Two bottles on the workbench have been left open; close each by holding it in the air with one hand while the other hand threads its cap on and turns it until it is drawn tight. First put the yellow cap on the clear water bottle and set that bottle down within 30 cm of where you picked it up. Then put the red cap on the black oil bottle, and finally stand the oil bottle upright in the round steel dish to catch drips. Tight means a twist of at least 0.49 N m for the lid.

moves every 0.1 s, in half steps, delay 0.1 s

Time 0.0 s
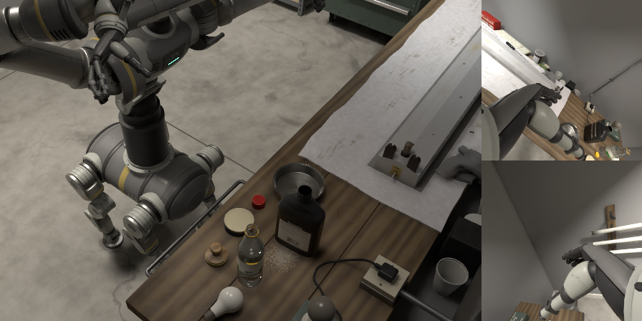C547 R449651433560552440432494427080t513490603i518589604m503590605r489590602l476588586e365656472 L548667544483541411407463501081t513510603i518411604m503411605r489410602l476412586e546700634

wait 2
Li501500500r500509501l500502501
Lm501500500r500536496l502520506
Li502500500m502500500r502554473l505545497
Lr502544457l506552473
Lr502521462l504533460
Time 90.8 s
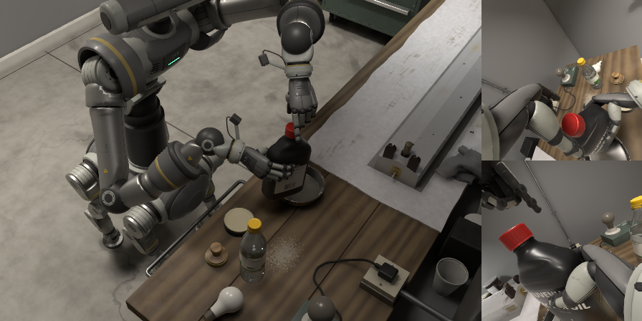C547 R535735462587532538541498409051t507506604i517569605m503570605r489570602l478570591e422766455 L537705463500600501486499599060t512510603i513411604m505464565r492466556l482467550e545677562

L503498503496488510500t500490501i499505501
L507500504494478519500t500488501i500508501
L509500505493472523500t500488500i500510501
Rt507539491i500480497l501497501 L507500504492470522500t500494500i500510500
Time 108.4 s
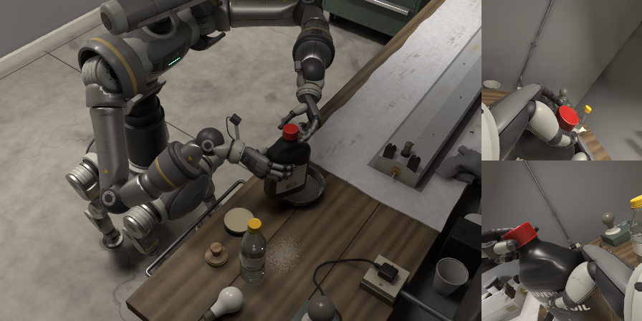C547 R535735462587532538541498409051t507506604i516569605m502570605r489570603l478570592e422766455 L537712463431531435432500573035t512493604i513428605m505462565r492466555l482467550e557702587

L494502500502484501500m500500499
L497500500500484500500
L499498502500478500500
L499496502500470500500m500501499
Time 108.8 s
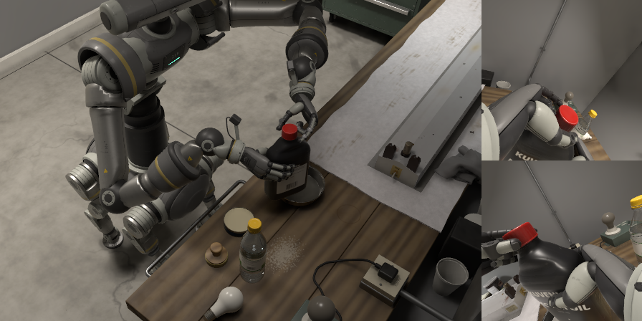C547 R535735462587532538541498409051t507506604i516569605m502570605r489570603l478570592e422766455 L536712463439532427423500564035t512493604i513428605m505462564r492466555l482467550e557703588

L496498502500466500500m500501499
L496498502500464500500m500501498
L496498502498464499500
L496498502498464499500m500501499e495516469
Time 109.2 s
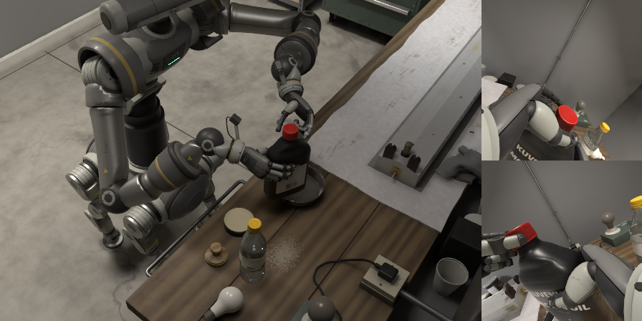C547 R535735462587532538541498409051t507506604i516569605m502570605r489570603l478570592e422766455 L537712463459532414410500543035t512493604i513428605m505463562r492466555l482467550e557713585

L494500500500464500500
L494500500500466500500
L496500499500466500500
Rt507539491m501488498r500495499l499497501 L496500499500464500500
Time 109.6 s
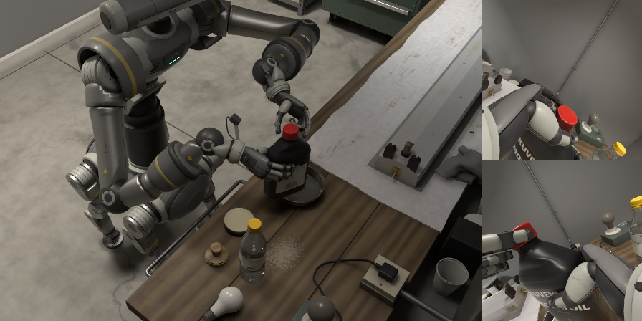C547 R535735462587532538541498409051t507506604i516569605m502570605r489570603l478570592e422765455 L537712463483531406402500518035t512493604i513428605m505464562r492466555l482467550e556717578

L494500500500464500500e483518443
L494502500500464500500e479530439
Rl500499500 L496502499502474501500
L498502499503488500500
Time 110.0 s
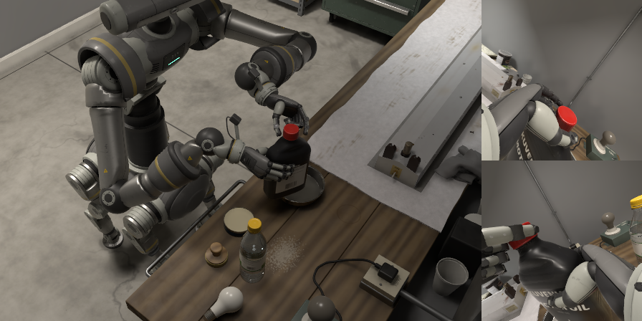C547 R535735462587532538541498409051t508506604i516569605m502570606r489570602l477570592e422766455 L537712463507530405400500492034t512493604i513428605m505464562r492466555l482467550e552721567

Lm499500501
hold
Lm500499501
Lm500499501
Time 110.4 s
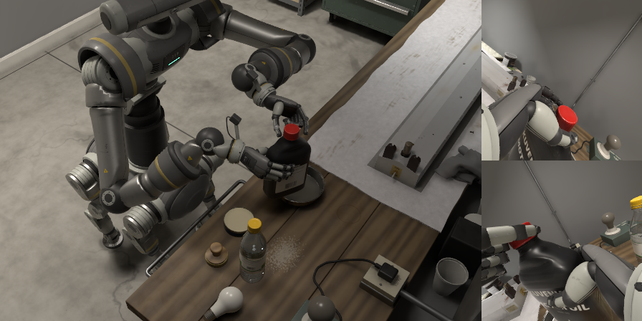C547 R535735462587532538541498409051t508506604i516569605m502570606r489570602l477570592e422766455 L537712463510531405401500489034t512493604i513428605m504464562r492466555l482467550e552721564

hold
L497500497
Lt501498500i500502500
Rt504539490l501498500 L497500497t501495500i500505500m501500500
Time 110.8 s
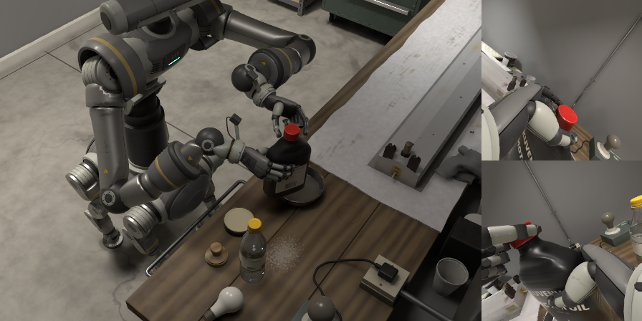C547 R535735462587532538540498409051t509506604i516569605m502570606r489570602l477570592e422766455 L537712463510531406401500489035t512493604i513428605m505463562r492466555l482467550e551721564

Lt500495500
Lt500495500i500505500
Lt500496500i500505500
Lt500496500i500505500
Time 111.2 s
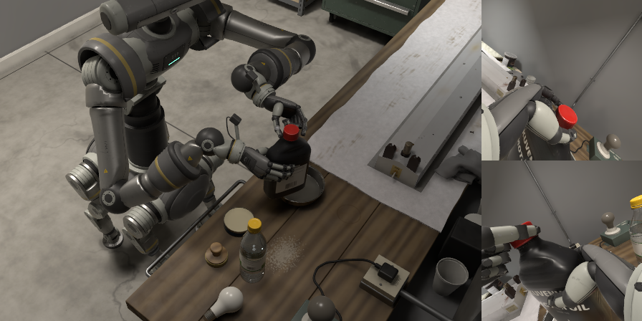C547 R535735462587532538540499409051t508506604i516570605m502570606r489570602l478570592e422766455 L537712463510531406401500489027t513488604i513434605m506463562r492466555l482467550e551721563

Lt500496500i500505500
Lt500501500i500505500
Li500505500
Lt500491498i500508498
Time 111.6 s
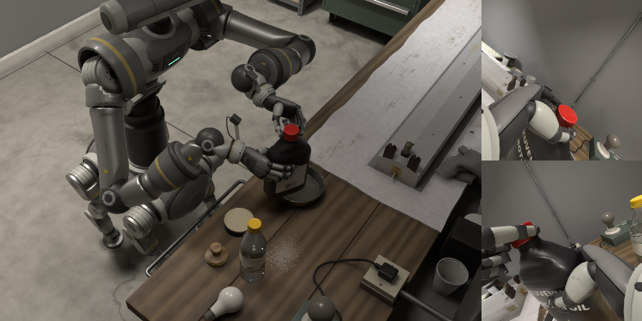C547 R535735462587532538541499409051t508506604i516570605m502570606r489570602l478570592e422766455 L537712463510531406401500489023t513487605i513439606m506463562r492466555l482467550e551721563

Lt502475494i503522493m500500498r500500498l500500498
Rt503539491 Lt503463487i505533485m500500497l501500498
L500500500500504500500t504462486i506534484r500500498
L501500498500516500500t502470491i504528489m500500497r500500498l501499498
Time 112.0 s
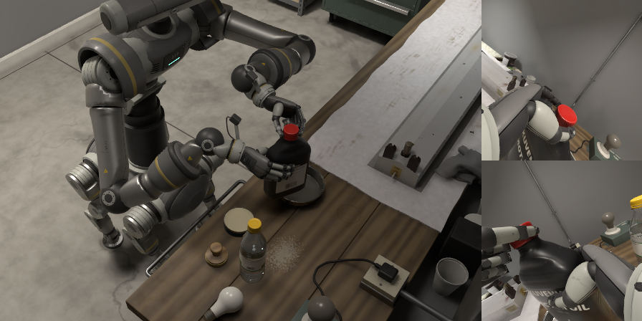C547 R535735462587532538541498409051t508506604i516570605m502570606r489570602l478570592e422766455 L537712463510531406401500490019t513484604i513441605m506463559r492466553l482467549e551721563

L503500497500528500500t501473492i503526491r500500498l501500498
L501500498500534500500t502473492m500500497r500500498
L501500498500536500500t501482496i503517495r500500498l500500498
L501500498500536500500t501483496m500500498r500500498l500500498
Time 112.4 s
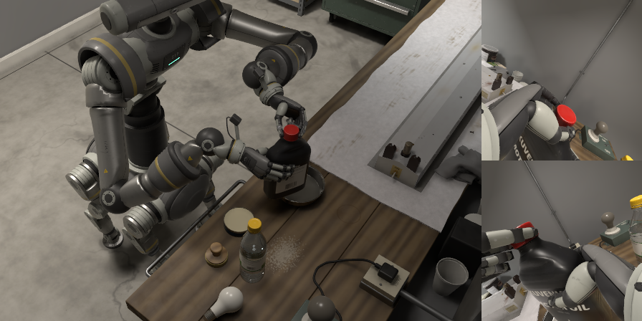C547 R535735462587532538540499409051t508506604i516570605m502570606r489570602l478570592e422766455 L537712462490531406401500510019t512484604i512441605m506463556r492466551l483467547e553722570

L501500498500536500500t501481496i503519495m500500498r500500498
L501500498500536500500t501482496i503517495r500500498l500500498e508486539
L501500498500536500500i503516496m500499498r500499498
L500500500499536502500t501481496i503517495l500499499
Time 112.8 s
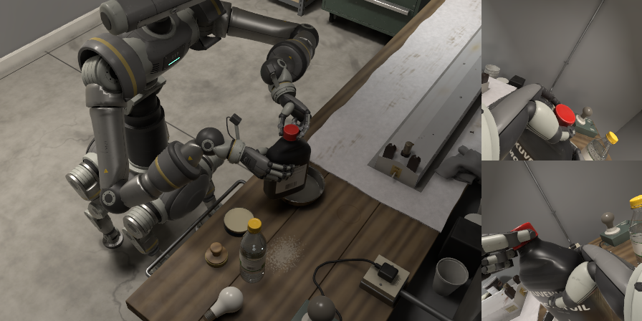C547 R535735462587532538540499408051t507506604i516569605m502570606r489570602l478570592e422766455 L536712462466532412407500536019t513484604i513442605m506463553r492466549l482467544e555721579

L500500500499536502500t500477494i503521493
L502500501500536500500t500474492i503524491r499499499
L500498500500536500500l500499499e507444517
L499498502500532500500
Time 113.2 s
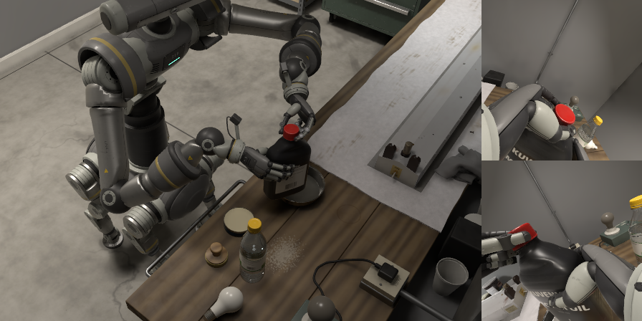C547 R535735462587532537540498408051t507506604i516569605m502570606r489570602l478570592e422766456 L536713462444531423419500559018t514483604i512443604m506462551r492465548l482466543e557717585

Ri501480496r501495500l499498500 L500498500500528500500t499474492r500499499e502446504
L502498501500526500500e498464499
L500498500500526500500t499471489i504525490
R497496500500496500500l499497501 L498498499500526500500t499467487i505528488
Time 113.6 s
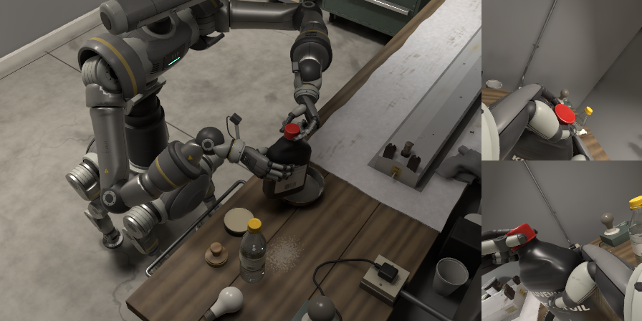C547 R535734462587532537540498408051t508506604i516569605m502570606r489570602l478570591e422766456 L536712462430531435432500573018t515483605i512443604m506462550r491464547l482465543e557706586

L496500499501530498500t500464485i505531485
L496498499500536500500t499464484
Rl501499500 L497496500500540500500
L499498502500540500500
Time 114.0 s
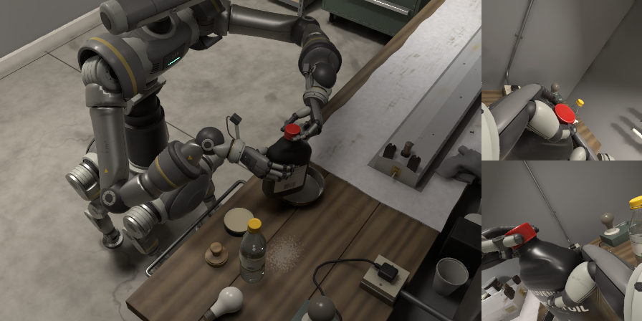C547 R535735462587533537540498408051t509505604i516569605m502569605r489569602l477569592e422766455 L536712462418531452449500586017t516482605i514444605m506462549r491464547l482465543e556716581

L497498503500532500500
L497498503500518500500e496504480
Rt501539491
hold
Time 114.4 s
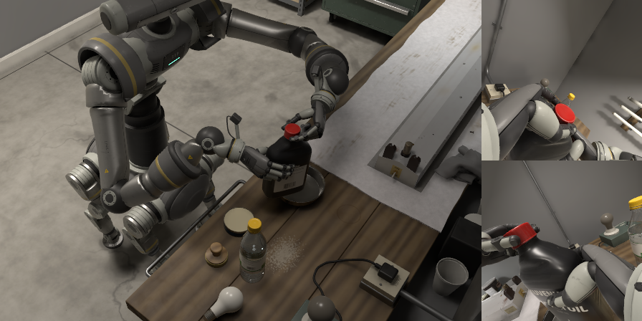C547 R535735462587532536539498408051t509505604i516569605m502569605r489569602l478569592e422766456 L536712462411530465463501593017t516482605i513444605m506462549r491464547l482465543e554721575

hold
L499500502501520498500
L499500502501532498500t497464484i505532484
Rt500539491 L498500499503538500500
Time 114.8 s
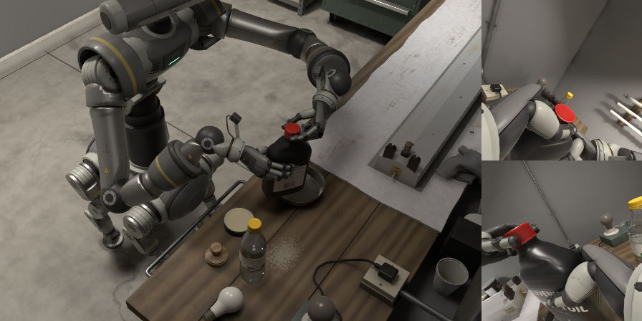C547 R534734462587532536539498408051t509505604i516569605m502569605r489569602l478569592e422766456 L536712463409530471470501595017t516482605i513444605m506462549r491464547l482465543e554721573

L497498500503536500500
L496498502501524498500
L497498503
hold
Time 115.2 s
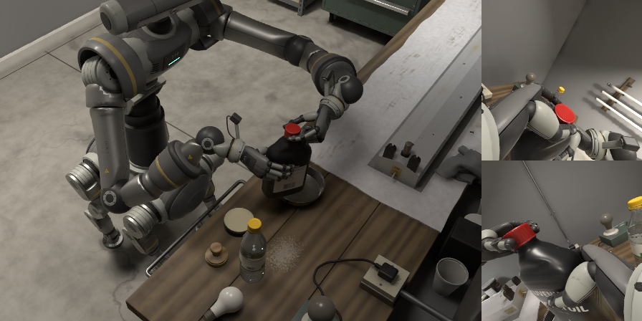C547 R534734462587532536539498408051t508505604i516569605m502569605r489569602l478569592e422766456 L536712463406531487486501599017t516483605i514444605m506463548r491464547l482465543e551722564

hold
Lt498472491i502524490m500500502
Lt498490498i500509498
Rt500539491 Lt500501500i499499500m500500501
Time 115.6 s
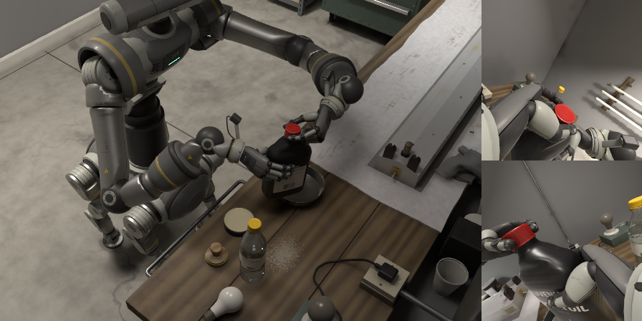C547 R534734462587532536539498408051t508505604i516569605m502569605r489570602l478569592e422766456 L536713463406531487487501599017t516483605i519446605m506462548r491464547l482465543e551721564

L497496500500506500500m500500501
Li499498500
Lt501499500i499499500
Lt501501499i499496500m500500501r500500501l500500501
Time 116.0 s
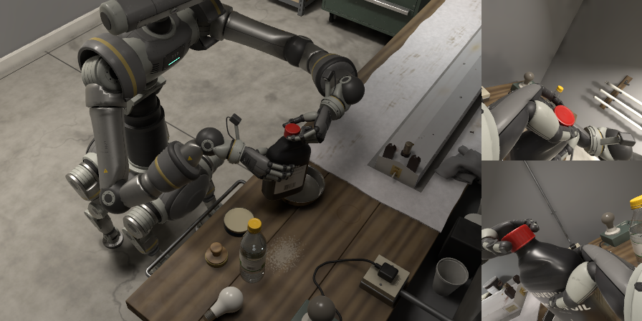C547 R534735462587532538541499409051t506506604i516569605m502570606r489570602l478570592e422765455 L535712463406531490489500599021t515487605i515443605m506462549r491464547l482465543e551721562

Lt500504499i499492500m500501505r500501503l500500502
R499496502 Lt499506499i499489500m500501511l500501502
Rt505539491 Lt498507499i499488500r500501505l501502504
Lt498505499i499493500m499499512l500501503
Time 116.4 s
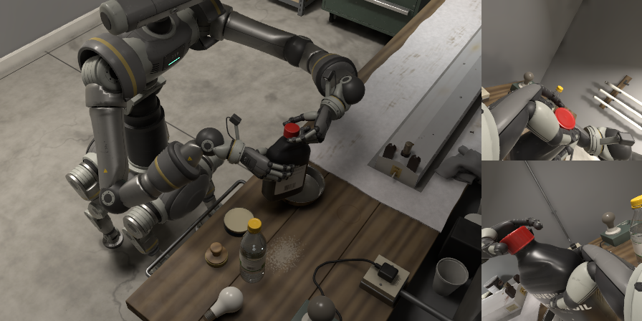C547 R534735462586532538541499409051t504506604i516569605m502570606r489571602l478571592e422765455 L536712463405531490489500599031t515492604i514434605m506464556r492465549l482466545e551721562

L499500502t497503500i499497500
Rt508539491i501481497l499496501 L500498503t499500500i499499500m499499507r500500502l500500501
L510492504t500501501i500496500m500499504l501500501
L523482504t501499500i500498500m500499503r500500502l501500501
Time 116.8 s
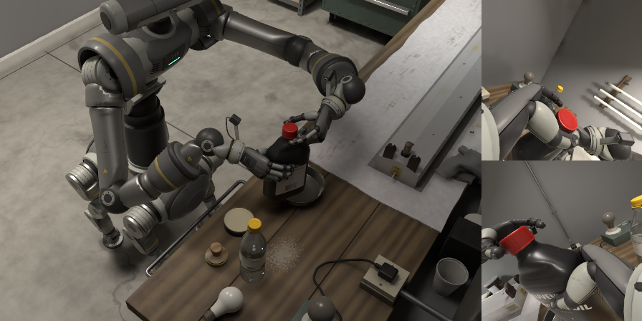C547 R534735462587532538541498409051t504506604i516569605m502570606r489571602l477571592e421765455 L536712463405531490490500599038t512496604i513428605m505463565r492466553l482467548e551721562

R500496500500502500500t509539491r500495499l499497501 L536474510500496500500t501503500i500496500m500500499l500500501
L545472518501490498500t500500501i500499500m500501496l500500501
L553474530501484496500t500504500i500496500r500501501l500500501e515476537
L555478540501478493500t500500501i500499500
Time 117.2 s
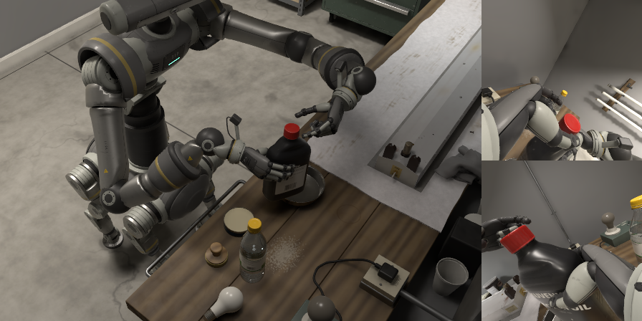C547 R535735462587532538540498409051t506506604i516569605m502570606r489571602l477571592e422766455 L545707466406532485485500599041t513497604i513425605m505463564r492466555l482467549e551717563

Rt508539491l500499500 L554480550502472491500t500503500i500496500l500500501
L551486558504468490500t500501500i500499500
L547488562504468490500t500505500i500496500
L541488562504466493500t500502500i500498500
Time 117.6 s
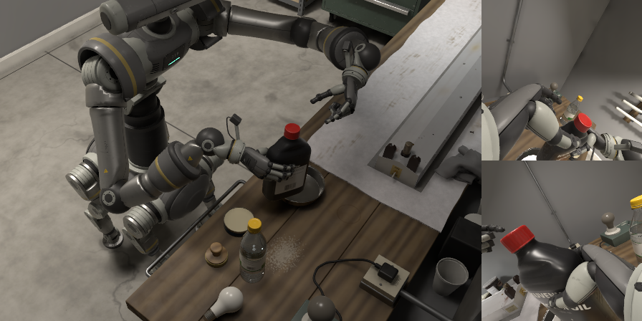C547 R535735462587532538540498409051t506506604i516569605m502570606r489571602l478571592e422766455 L557704476414539467464500593044t513500605i513422605m505463563r492467555l482467550e556714578

R505496510 L534488564502466494500t500505500i500495500e505482597
R511494518 L529490568504466493500
R520494526 L524492569504468493500
R526496528t509539491l499498500 L518492564504470495500
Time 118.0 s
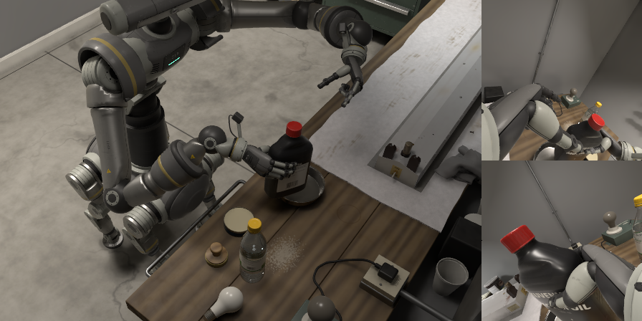C547 R537735464587532538540498409051t506506604i516569605m502570606r489571602l478571592e424766456 L565702490428544447441500581053t513505605i513416605m505463563r492467555l482467550e557711599

R526498531503500500500 L516494551503476497500
R525496530e533502513 L511494539503482497500
R523496525 L506496521501490498500
R515494519r500495500l499497500
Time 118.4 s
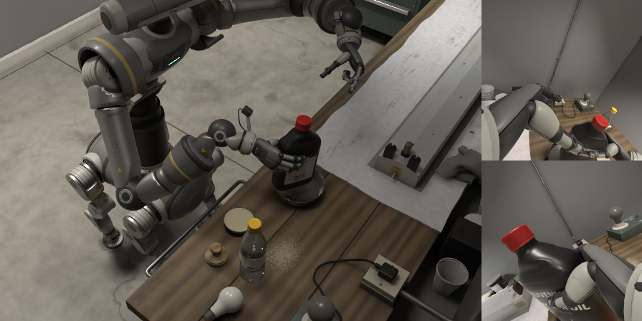C547 R543735470587532538540499409051t507506604i516569605m502570606r489570602l477570592e431768460 L568700499438547437428500570053t513505605i513416605m505463563r492467555l482467550e555708613

R508498509
hold
R499494502m501488497l500497500
hold
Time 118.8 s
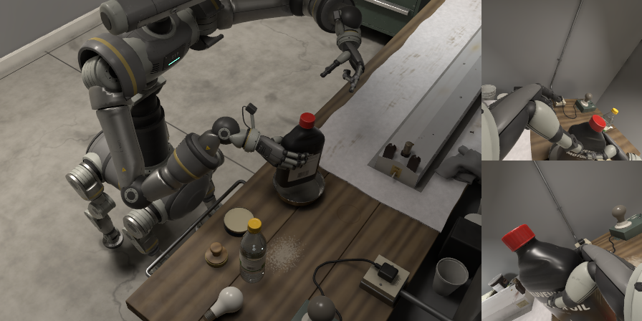C547 R544735472587532538540499409051t508505604i516569605m502570606r489570602l477570591e434768461 L569701500439547436428500570053t513505605i513416605m505463563r492467555l482467550e554708614

hold
L499500502
Rl500496501
R497496500 L497498503
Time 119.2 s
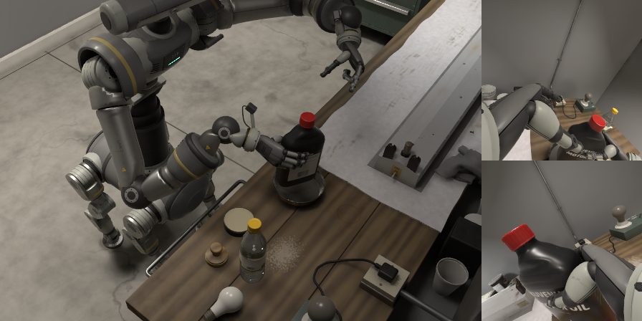C547 R545735472587532538540499409051t508505604i516569605m503569605r489570602l477569591e435768461 L569701500439547436428500570053t513505605i513416605m505463563r492467555l482467550e554708614

hold
Rl501498500
hold
L499500502
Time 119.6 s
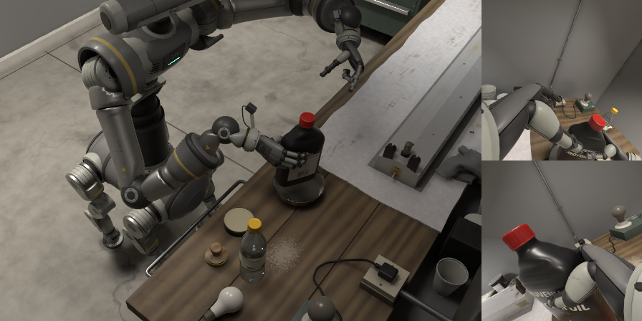C547 R544735472587532538540499409051t509505604i516569605m503569605r489570602l478569592e435768461 L568700500438547436428500570053t513505605i513416605m505463563r492467555l482467550e554708614

R500502500501500498500
R503514497503500497500
R504526495504500495500t505540491
R503532497504500495500
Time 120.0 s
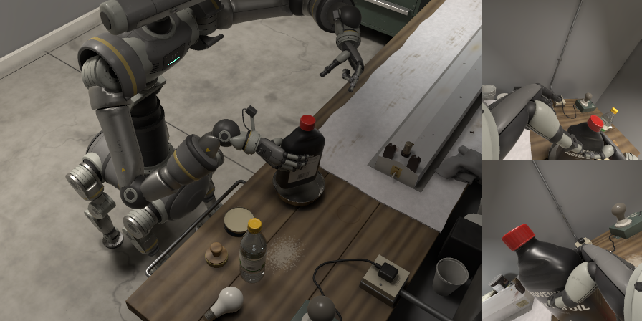C547 R545737472587530538540500409051t508505604i516569605m503569605r489570602l478569592e434769462 L568701500439547436428500570053t513505605i513416605m505463563r492467555l482467550e554708615

R501534498503500497500
R500528500
R499520502e488506505
R499514502e492504501
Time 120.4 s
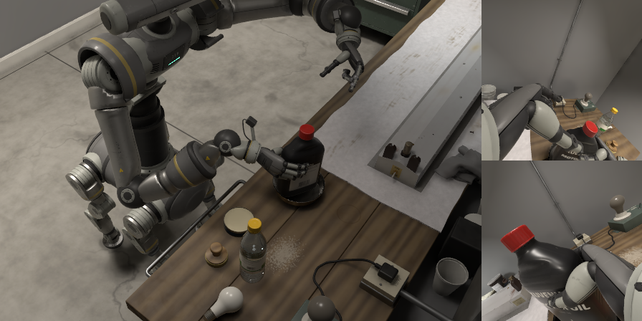C547 R546745471588528539540501409051t507505604i516569605m503570605r489570602l478570591e430773465 L568701500439547436428500570053t513505605i513416605m505463563r492467555l482467550e554708615

R499506502e496502502
Re497500500
hold
R500498500
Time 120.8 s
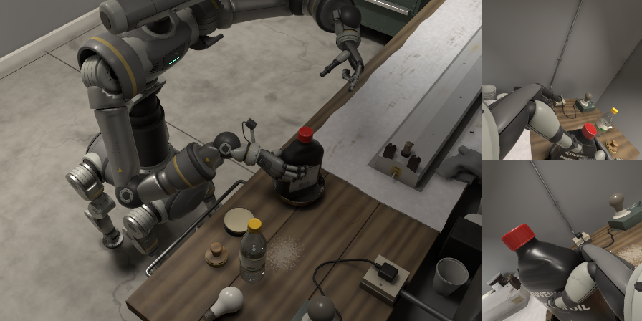C547 R545746472588528539540501409051t508505604i516569605m503570605r489570602l478570591e429773466 L568701500439547436428500570053t513505605i513416605m505463563r492467555l482467550e554708615

hold
R500500500t503521498i500490499m500494499r500497500l500498500
Rt499500500i500499500m500499500r500500501l500501500
Rt500499500i500501500m500501500r500501500
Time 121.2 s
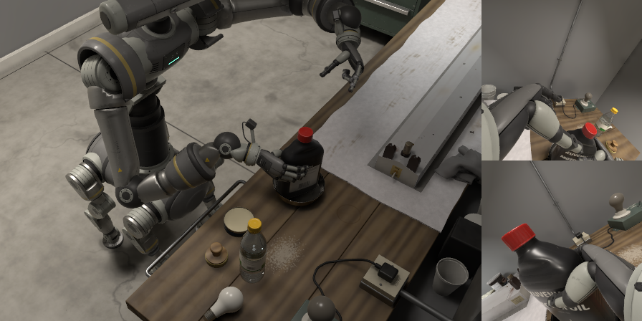C547 R545746471588528539540501409052t508505604i516569605m503570605r489570602l478569591e429773466 L568701500439547436428500570053t513505605i513416605m505463563r492467555l482467550e554708615

hold
Rt500501500i500501500m500501500r500501499l500501500
Rt501500500i500501500m500501500r500502500l500502500
Rt501496500i500505500m500505500r500505500l500505500
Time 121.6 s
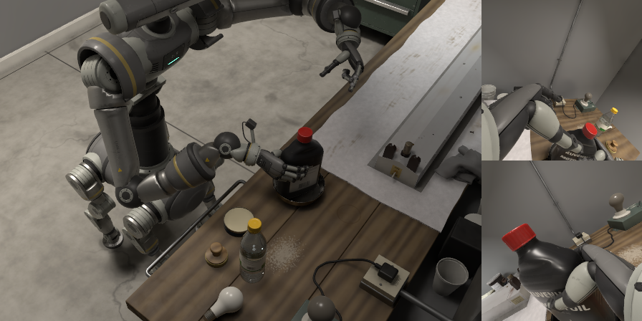C547 R545746472588528539540501409056t507503604i516571605m503571605r489571602l478571591e429773466 L568701500439547436428500570053t513505605i513416605m505463563r492467555l482467550e554708615

Rt503493500i501509500m500508500r500508500l500506499
Rt504493500i501510500m501510500r500510500l500506498
Rt503493500i501509500m501511500r500510500l499508497
Rt502496500r500508500l499507497
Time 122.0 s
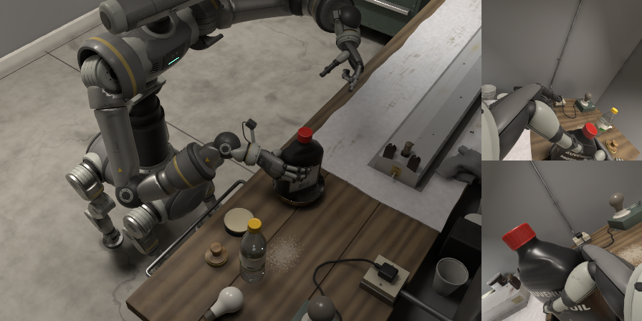C547 R546746472588528539540501409072t511496604i517581605m503580606r489581602l478576591e429773466 L568701500439547436428500570053t513505605i513416605m505463563r492467555l482467550e554708615

Ri500503500m500503500r500504500
Rt501500500l499505498
Rt501500500
R493498496t501497499i500503499m500503499r500503500l499506497
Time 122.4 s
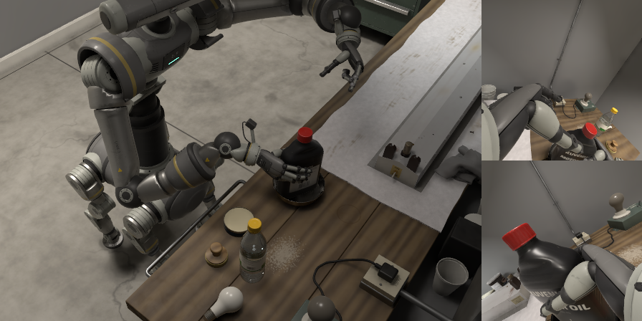C547 R545746472588528539540501409080t512493604i517586605m503585606r489587603l477583589e429773466 L568701500439547436428500570053t513505605i513416605m505463563r492467555l482467550e554708615

R478494492t501496499m500504500
R462490483t500498500m500503500
R449486476t500499500i500502500m500502500
R439480473e440482469
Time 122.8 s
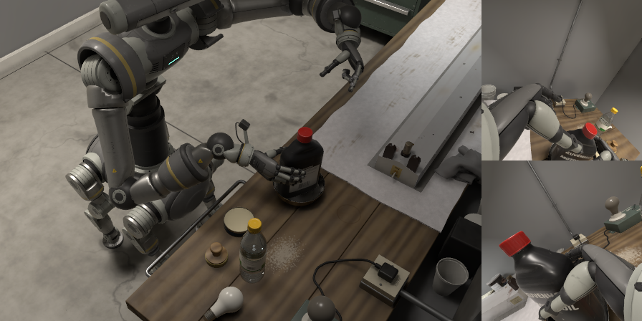C547 R540745469588528539540501408080t513490603i517588604m503589605r489590602l477587586e425773464 L568701500439547436428500570053t513505605i513416605m505463563r492467555l482467550e554708615

R434474472e435474465
R436466470e437470466
R437460472e440464466
R444460475e445464468
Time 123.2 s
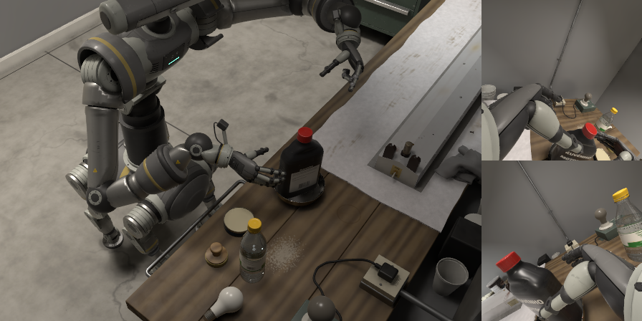C547 R526738463588528539540501408080t513490603i517587605m503590605r489590602l477588586e412768457 L568700500439547436428500570053t513505605i513416605m505463563r492467555l482467550e554708615

R455464479e456466475
R471474488
R487486497
hold
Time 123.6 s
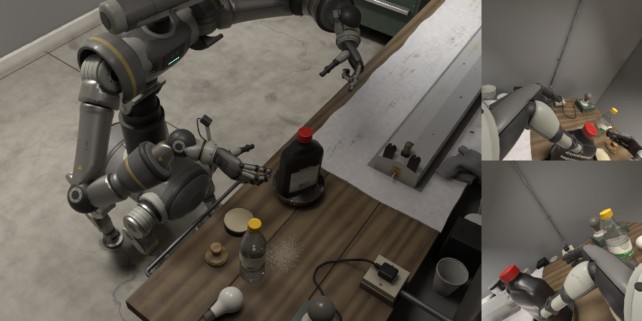C547 R517732459588528539540501409080t513490603i517587605m503590605r489590602l477588586e402761452 L568700500439547436428500570053t513505605i513416605m505463563r492467555l482467550e554708615

R501500498
hold
hold
hold
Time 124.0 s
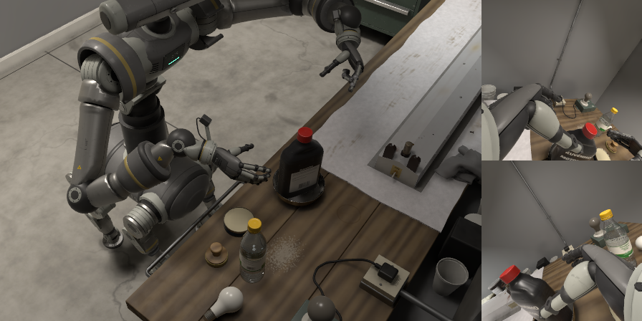C547 R517732459588528539540501409080t513490603i517587605m503590605r489590602l477588586e402761452 L568701500439547436428500570053t513505605i513416605m505463563r492467555l482467550e554708615

hold
hold
hold
hold
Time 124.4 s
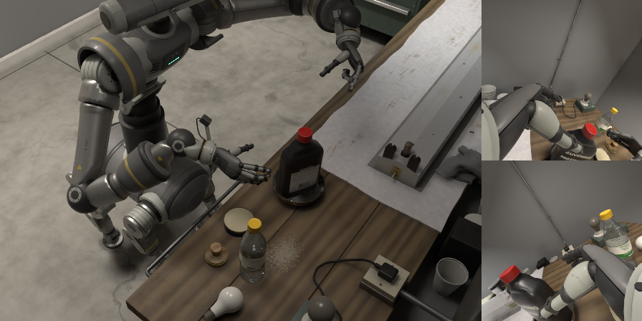C547 R517732459588528539540501409080t513490603i517587605m503590605r489590602l477588586e402761452 L568701500439547436428500570053t513505605i513416605m505463563r492467555l482467550e554708615

hold
hold
hold
hold
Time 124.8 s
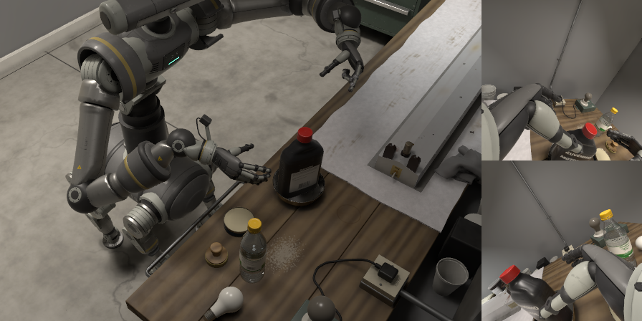C547 R517732459588528539540501409080t513490603i517587605m503590605r489590602l477588586e402761452 L568700500439547436428500570053t513505605i513416605m505463563r492467555l482467550e554708615

done
